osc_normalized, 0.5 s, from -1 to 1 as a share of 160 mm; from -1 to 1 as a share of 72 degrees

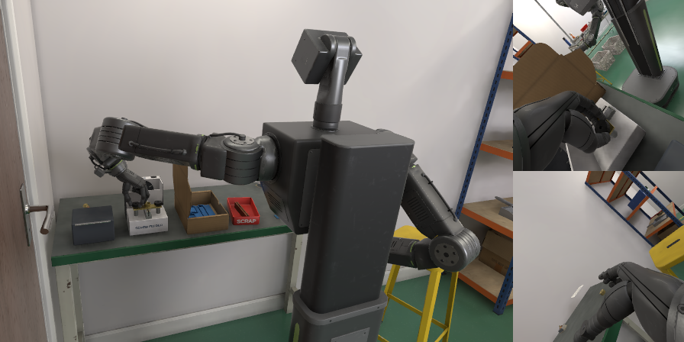R 289 -261 90, 96 28 5, 28 -96 4, 81, tips 13 -10 103, 18 89 104, 3 90 105, -11 90 102, -24 88 86. L 484 400 100, -1 0 -100, 29 96 -1, 16, tips 13 -25 104, 20 -54 105, 5 -54 104, -8 -36 47, -18 -35 43. Base. Camera -691 529 653, 85 -40 -34, -40 -91 8

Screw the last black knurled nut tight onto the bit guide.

[0.003, -0.002, -0.001, 0.000, 0.000, 0.000, -1.00, 0.000, 0.000, 0.000, 0.000, 0.000, 0.000, 0.000, 0.000, 0.000, 0.000, 0.000, 0.000, 0.000, 0.000, 0.000, -0.003, 0.008, 0.068, 0.004, -0.004, 0.513, 0.45, -0.001, 0.114, 0.033, 0.014, -0.081, 0.021, 0.000, -0.056, 0.014, 0.000, 0.000, 0.000, 0.000, 0.000, 0.000, 0.000, 0.000, 0.000]
